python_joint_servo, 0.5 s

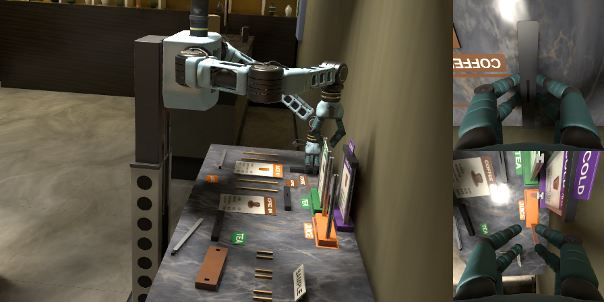R joints 91 41 -90 95 -91 89 -124, 507 -161 319, 4 0 -100, 100 -2 4, 20, tips 18 -18 131, 19 18 131, -19 18 131, -19 -18 131. L joints 59 40 -95 53 85 -56 -74, 516 353 18, 0 0 -100, 0 100 0, 17, tips 18 16 130, 19 -17 131, -19 -17 131, -19 17 131. Torso joints 793. Base. Camera 321 -1623 782, -9 94 -34, 99 11 5
right.servo_j([1.592, 0.713, -1.570, 1.666, -1.584, 1.558, -2.166])
right.gripper.move(0.020)
right.move_thumb(0.018, -0.018, 0.131)
right.move_index(0.019, 0.018, 0.131)
right.move_middle(-0.019, 0.018, 0.131)
right.move_ring(-0.019, -0.018, 0.131)
left.servo_j([1.028, 0.703, -1.651, 0.928, 1.477, -0.972, -1.300])
left.gripper.move(0.017)
left.move_thumb(0.018, 0.016, 0.130)
left.move_index(0.019, -0.017, 0.131)
left.move_middle(-0.019, -0.017, 0.131)
left.move_ring(-0.019, 0.017, 0.131)
torso.move(0.793)
base.move(0.000, 0.000, 0.000)

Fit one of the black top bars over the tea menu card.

right.servo_j([1.592, 0.714, -1.570, 1.668, -1.584, 1.558, -2.166])
right.move_thumb(0.018, -0.017, 0.131)
left.servo_j([1.077, 0.780, -1.650, 1.061, 1.451, -1.023, -1.241])
left.gripper.move(0.002)
left.move_thumb(0.018, -0.008, 0.118)
left.move_index(0.019, 0.018, 0.109)
left.move_middle(-0.019, 0.019, 0.109)
left.move_ring(-0.019, -0.018, 0.110)
